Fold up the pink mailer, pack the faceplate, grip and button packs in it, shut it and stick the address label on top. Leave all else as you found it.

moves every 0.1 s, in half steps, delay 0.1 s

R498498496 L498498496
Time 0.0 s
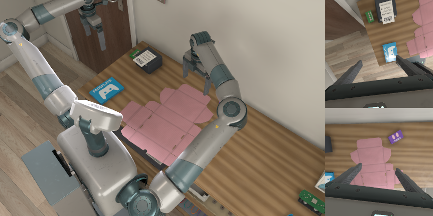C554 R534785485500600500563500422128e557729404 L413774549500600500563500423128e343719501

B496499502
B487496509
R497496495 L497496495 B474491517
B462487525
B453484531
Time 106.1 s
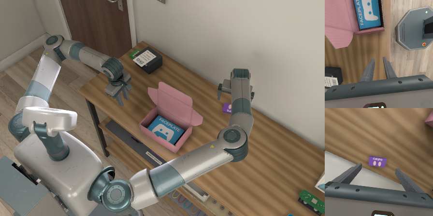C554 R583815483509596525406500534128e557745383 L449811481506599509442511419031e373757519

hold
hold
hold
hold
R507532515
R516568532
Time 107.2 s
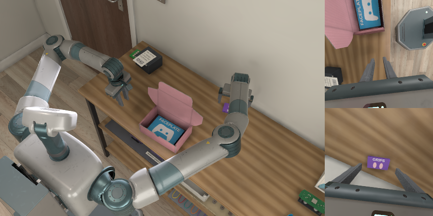C554 R587832490508597524406499533128e554756393 L449811481506599509442511419031e373757519

R500534498
hold
hold
hold
R500498498500500500495
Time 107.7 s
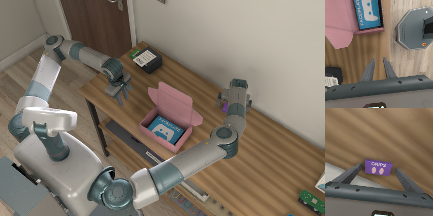C554 R587841491508597524406500533128e553761395 L449811481506599509442511419031e373757519

hold
R498496498500500500495
hold
R498496498500500500495
hold
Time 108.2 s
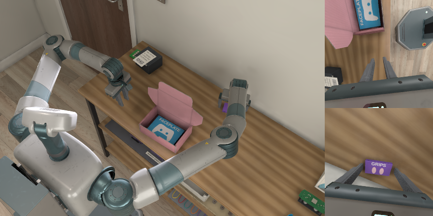C554 R587841491508597524406500533118e553761395 L449811481506599509442511419031e373757519

R498498498500500500495
R498498498
R498498498502500498495
hold
R498496498500500500495
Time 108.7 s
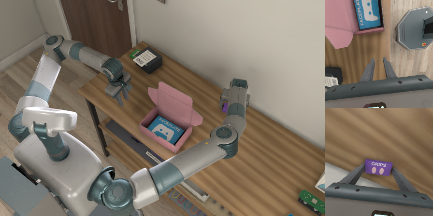C554 R587841491508597524406500533103e553761395 L449811481506599509442511419031e373757519

hold
R498498498500500500495
hold
R497498496500500500495
hold
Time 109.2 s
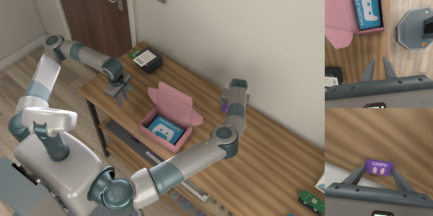C554 R587841491509597524406500533094e553760395 L449811481506599509442511419031e373757519

R498498498500500500495
hold
R500498498500500500505
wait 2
R498498498
hold
R498494498
R498470498
R497440494
R490400479500504500500
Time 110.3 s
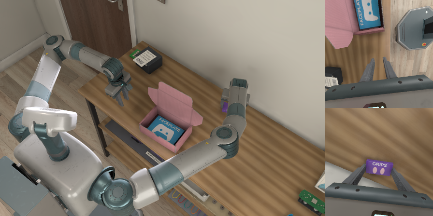C554 R587839491508597524406500533093e553760394 L449811481506599509442511419031e373757519

R480374455500506500500
R468374420500508500500e531418411
R456396390500510500500e537422384
R446434363500510502500
R439464348498510502500
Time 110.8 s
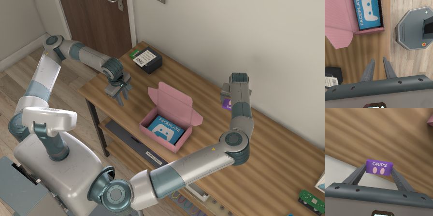C554 R582817478511596525407501538093e558746381 L449811481506599509442511419031e373757519

R435484339498510502500
R435494337498510502500
R431496337498510502500e514500349
R426498340498510502500e506504357
R406500358498510502500e500506380
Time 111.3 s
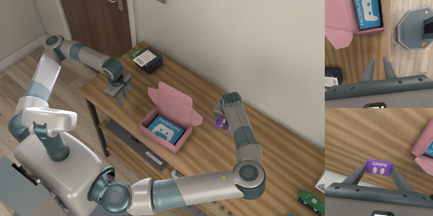C554 R570814447512596524410500544093e564741349 L449811481506599509442511419031e373757519

R386502384498510502500e497506411
R366502432498510502500e497494470
R357502480498510502500
R354504523498510500500
R355506552498510500500
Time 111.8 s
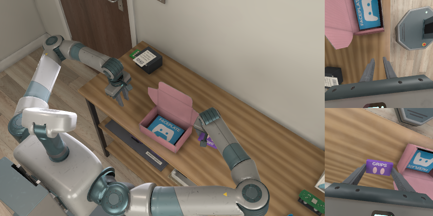C554 R547814431514596523414500551093e564741333 L449811481506599509442511419031e373757519

R357506565498510500500e485462649
R358504571500510502500e474462657
R358502573500510502500e465464660
R360504573500508502500e455470662
R360504573e445476662
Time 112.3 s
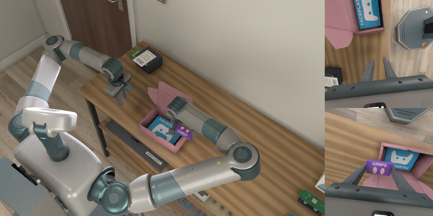C554 R519815444515597521418500557093e561733361 L449811481506599509442511419031e373757519

R368504570e439482651
R401502550
R444500528
hold
hold
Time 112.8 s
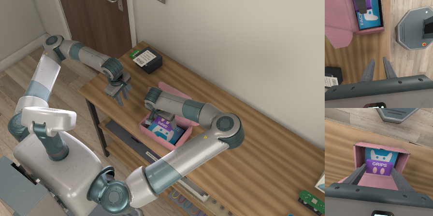C554 R499816455515597521419501558093e551729387 L448811481506599509442511419031e373757519

hold
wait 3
R500500498
R502500498
hold
hold
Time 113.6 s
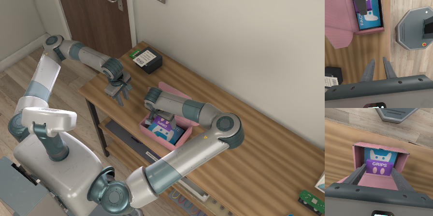C554 R499817455515597521419500558093e551729388 L449811481506599509442511419031e373757519

hold
R498534498
R498568498
R498590498e503558528
R498588500e502556526
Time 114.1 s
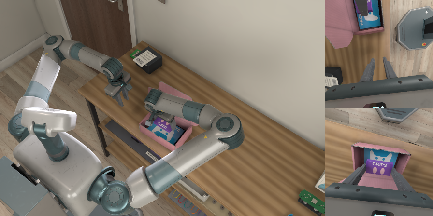C554 R499821455515597521419500558093e551732389 L449811481506599509442511419031e373757519

R498572500
R498554498
R498532498
R500516498502500500514
hold
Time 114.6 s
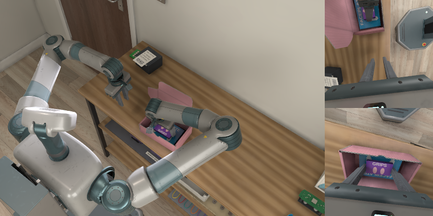C554 R499835456515597521419500558093e552741393 L449811481506599509442511419031e373757519

hold
hold
hold
hold
R500464498 L474500537500466500505
R498428498 L449502578498430500512
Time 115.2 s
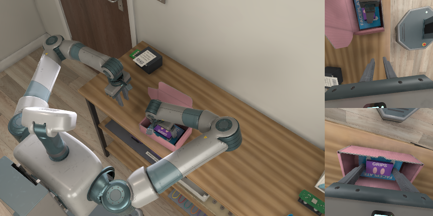C554 R499836455515597521419500558107e552742393 L449811481506599509443511419031e373757519

R498394498e492432477 L427502608496402501500
R503384495500500500495e494428467 L419502620496392501507
R532408472e511446437 L418502622498388500500
R566440448498500500495e532474405 L420502624498388500506
R593466429e546498378 L422504621498388500500
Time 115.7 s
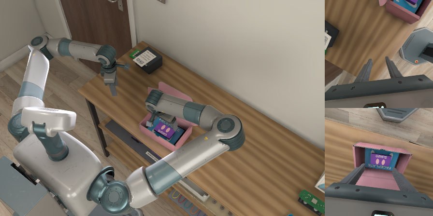C554 R501817454515596522419500558097e552731387 L435812503500600508506508401056e356758520

R606480419500500500495e549512362 L422504621498388500507
R609482416e542518357 L420504622498388500500
R609484416500500500495 L420502622500388498507
R609484416 L420502622500388498500
R609484416498500498495 L420502622500388498507
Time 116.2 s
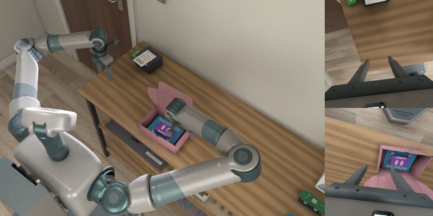C554 R522813438515597522418499558087e561732359 L419813528495600503575506434070e340759517

R609484416e513534362 L422502621500388498500
R604484421500502498495e504532373 L422504621502388498506
R575488442e499522413 L422504621502388498500
R541494467500500500495 L422504623504388497507
L422504625504388497500e498496498
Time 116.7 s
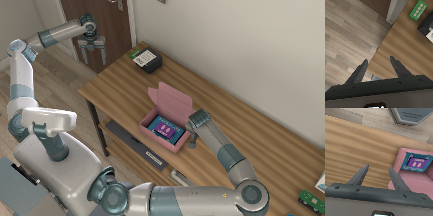C554 R542811424515597521419500558072e564739332 L404814553496600499600504506090e332760515

R505498495500500500495 L422504625504388497507e504494501
L424502625504388497500
R500498498500500500495 L424500623506388497506
L424504623506388499500
R498500498500500500495 L429502618506394499500
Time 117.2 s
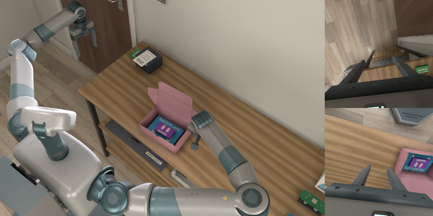C554 R543811423515597521419500558062e563739329 L389815578500600498566502575104e333759516

L448502584504424501500
R500498498500500500495 L471498546504458501500
hold
R500496498500500500495 L499494504
R500498498
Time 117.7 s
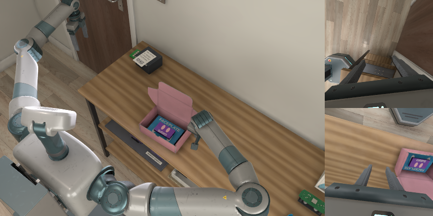C554 R543811423515597521418500558047e563739329 L380815591500600499530501595104e340759517

R500498498500500500495 L502498500502500500500
hold
R500498498500500500495
hold
R500498498500500500495 B500502494
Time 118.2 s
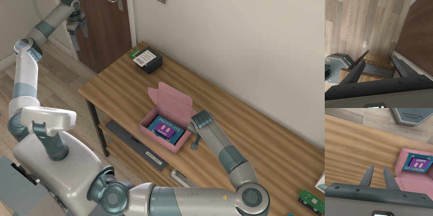C554 R543810423515597521419500558037e563739329 L381815592500600500530500595104e340759517

B500505481
B499510465
B499514451
B500518441
R498498499 B500519435
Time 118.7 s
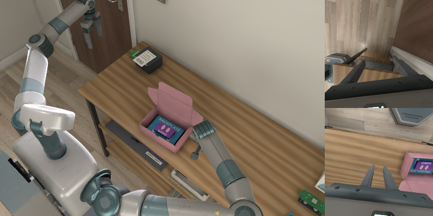C554 R545810408517597519426500567032e556739316 L405815595500600500541500591104e351759525

R498500501500500500497 B500519433
B500518437
L498496496 B499516445
R499498498 B499512457
B500508472
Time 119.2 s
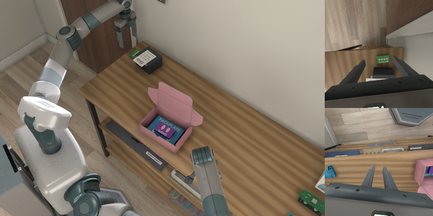C554 R544811380521597515444500583029e533739287 L450815594500600500561500579104e384759538

B500503488
hold
hold
hold
hold
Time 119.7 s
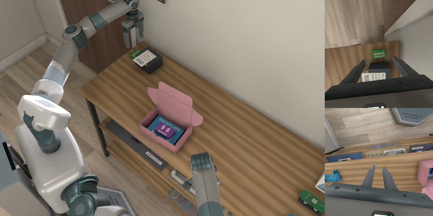C554 R543811375521597514446500584029e527739281 L457815593500600500564500577104e391759540

hold
L496536498
L494574499
L493602500
L493608500
L494604499
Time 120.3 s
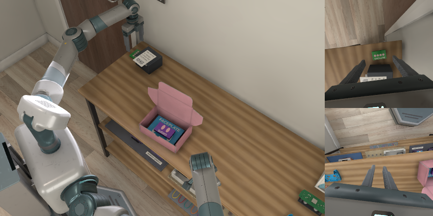C554 R543811375521597514446500584029e527739281 L456824593500600500564500577104e390764540

L496592498
L496562498
L499534498
L499510498
hold
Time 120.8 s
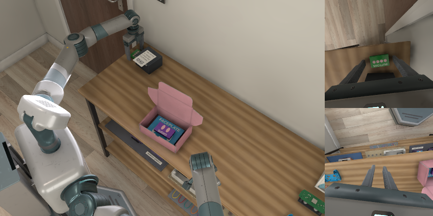C554 R543811375521597514446500584029e527739281 L456841593500600500564500577104e389771540

hold
L499498498500500500495
hold
L499498498500500500495
L498498497500500500495
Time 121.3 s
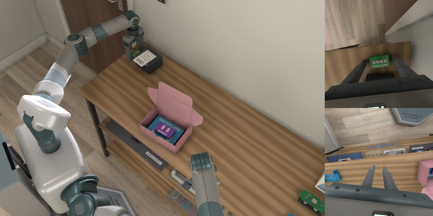C554 R543811375521597514446500584029e527739281 L456841593500600500564500577095e389772540

L498496497500500500495
L498496497500500500495
L499496498500500500495
L499498498500500500495
L499498498500500500495
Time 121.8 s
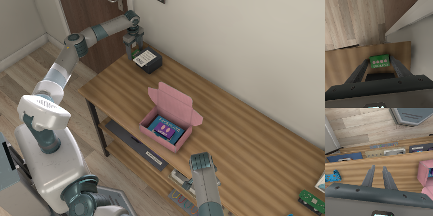C554 R543811375521597514446500584029e527739281 L456841593500600500564500577084e389772540

L499498498500500500495
L499498498500500500495
L499498498500500500495
L499496498502500499495
L499496498502500499495
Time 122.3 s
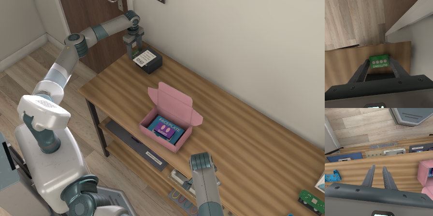C554 R543811375521597514446500584029e527739281 L456841593500600500564500577070e389772540

L499496498500500500495
hold
L499498498500500500495
hold
L498498497500500500505
hold
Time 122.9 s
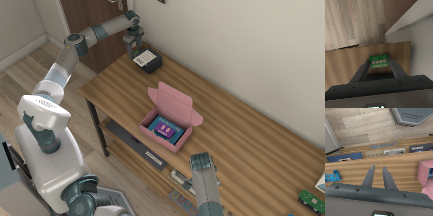C554 R543811375521597514446500584029e527739281 L456841593500600500564500577069e389772540

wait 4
L501496497
L502496496
hold
hold
hold
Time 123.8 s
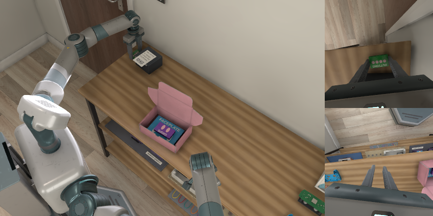C554 R543811375521597514446500584029e527739281 L456841593500600500564500577069e389772540

L499470498e504480500
L497440495502502499500
L489398479502512499500
L480372456500522500500
L462374425500532500500
L449396395498536501500
